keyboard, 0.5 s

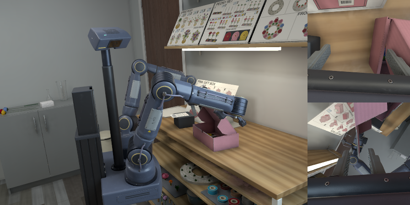R 294 346 1210, -8 28 96, -79 57 -23, 35. L 243 474 1530, 21 97 -8, 28 -14 -95, 110. Base. Camera 579, -2 24 97, 100 8 0

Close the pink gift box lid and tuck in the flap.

R> d3 f4 w25 j1 L> d2 f16 w2
